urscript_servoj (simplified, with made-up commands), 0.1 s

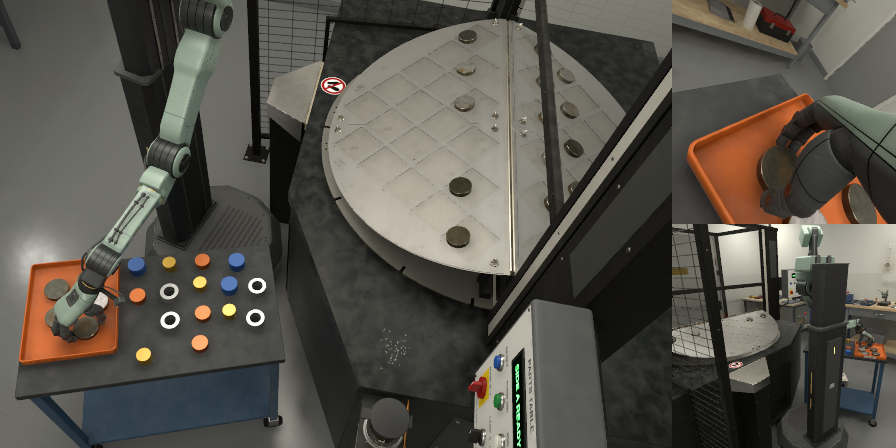R joints 89 37 50 -22 -58 41, 50 -720 745, 2 2 -100, -53 -84 -3, 64, tips 20 13 149, 31 95 150, 8 97 150, -13 51 68. Torso joints 624. Base. Camera 842 -1142 2292, -15 56 -81, 92 39 9
servoj([1.5447, 0.6393, 0.8724, -0.3899, -1.0130, 0.7146])
rq_move(114)
set_thumb([0.020, 0.013, 0.149])
set_index([0.031, 0.095, 0.150])
set_middle([0.008, 0.097, 0.150])
set_ring([-0.013, 0.051, 0.068])
set_torso([0.624])
set_base([0.000, 0.000, 0.0000])

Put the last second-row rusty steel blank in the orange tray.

servoj([1.5449, 0.6377, 0.8859, -0.3860, -1.0253, 0.7081])
rq_move(105)
set_thumb([0.020, 0.010, 0.149])
set_index([0.031, 0.099, 0.150])
set_middle([0.008, 0.101, 0.150])
set_ring([-0.014, 0.051, 0.069])
